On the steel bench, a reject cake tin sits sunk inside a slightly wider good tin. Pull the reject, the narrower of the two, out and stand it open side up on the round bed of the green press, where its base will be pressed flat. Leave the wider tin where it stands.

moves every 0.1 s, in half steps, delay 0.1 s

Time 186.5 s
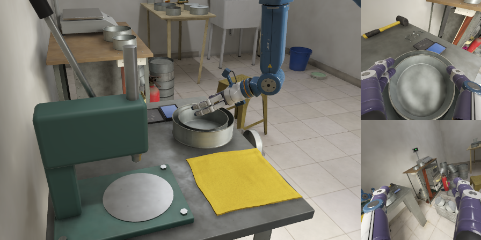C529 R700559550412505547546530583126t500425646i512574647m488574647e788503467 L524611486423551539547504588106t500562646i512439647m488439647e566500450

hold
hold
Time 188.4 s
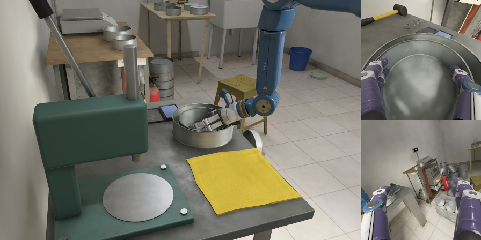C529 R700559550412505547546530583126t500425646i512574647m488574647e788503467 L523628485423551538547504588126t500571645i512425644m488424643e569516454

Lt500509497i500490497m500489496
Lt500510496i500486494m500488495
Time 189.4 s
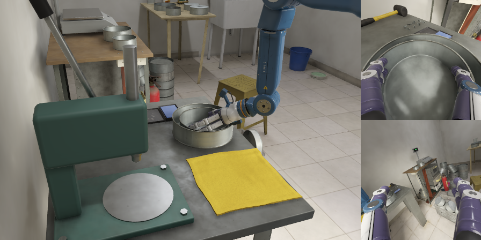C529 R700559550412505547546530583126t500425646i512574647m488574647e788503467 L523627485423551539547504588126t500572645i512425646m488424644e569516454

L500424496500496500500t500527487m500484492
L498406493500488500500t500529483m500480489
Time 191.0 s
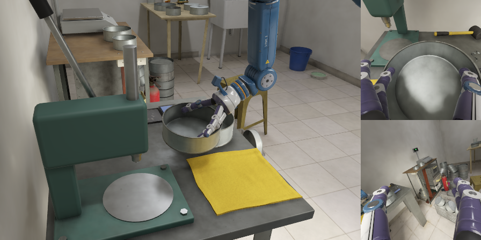C529 R700559549412505547546530583126t500425646i512574647m488574647e788503467 L512607443420551469466503594126t500586639i512402632m488437650e557497441

L478516418500468500500
L481516428500474500500
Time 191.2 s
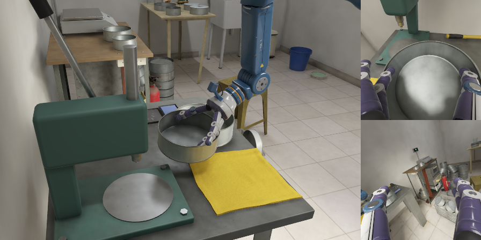C529 R700559550412505547546530583126t500425646i512574647m488574647e788503467 L509609435424551459455504589126t500586639i512402632m488437650e553499437

L487508450499484502500
hold
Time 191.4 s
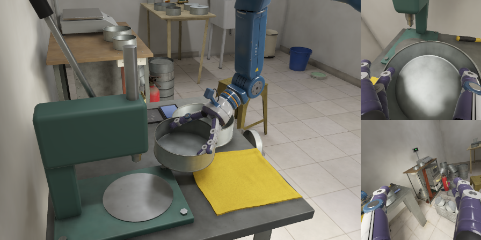C529 R700559549412505547546530583126t500425646i512574647m488574647e788503467 L508611428429552453447504585126t500586639i512402632m488437650e550501433

hold
hold
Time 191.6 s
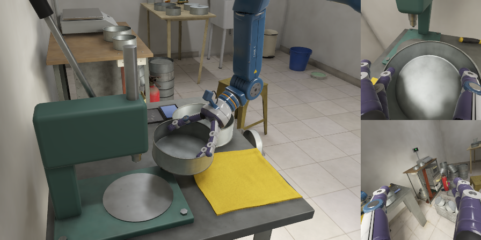C529 R700559549412505547546530583126t500425646i512574647m488574647e788503467 L507611427429551452446503584126t500586639i512402632m488437650e549502432

L500496494
L495498490498500499500
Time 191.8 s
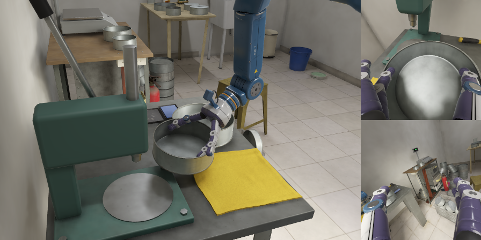C529 R700559550412505547546530583126t500425646i512574647m488574647e788503467 L508611428428551452446503584126t500586639i512402632m488437650e549502432

L479502472
L460506450496500499500
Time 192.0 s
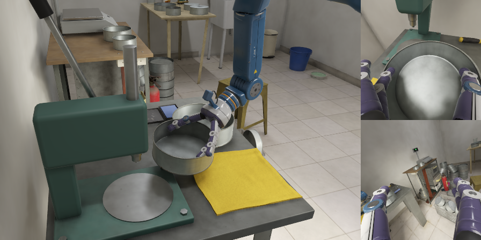C529 R700559550412505547546530583126t500425646i512574647m488574647e788503467 L507612427429551452447504584126t500586639i512402632m488437650e549502432

L445510433493500497500
L434512422491500496500
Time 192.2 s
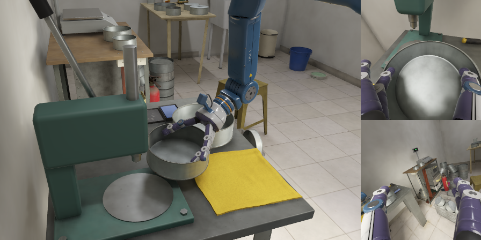C529 R700559550412505547546530583126t500425646i512574647m488574647e788503467 L502613422429551451446506584126t500586639i512402632m488437650e545503427

L430510416488500497500
L431504419488500497500
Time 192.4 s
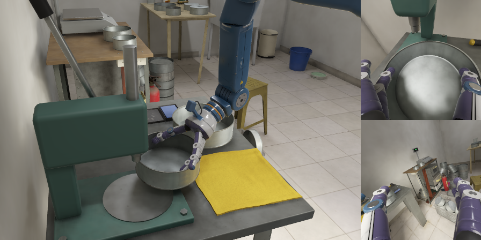C529 R700559549412505547546530583126t500425646i512574647m488574647e788503467 L495615414430551450447510584126t500586639i512402632m488437650e541506419

L434502422490500498500
L439502426494500498500
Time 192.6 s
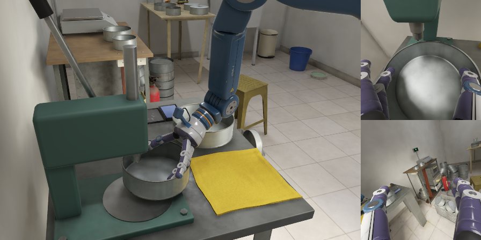C529 R700559549412505547546530583126t500425646i512574647m488574647e788503467 L488616406431550447446514583126t500586639i512402632m488437650e538509411

L452508440496500499500
L469514460
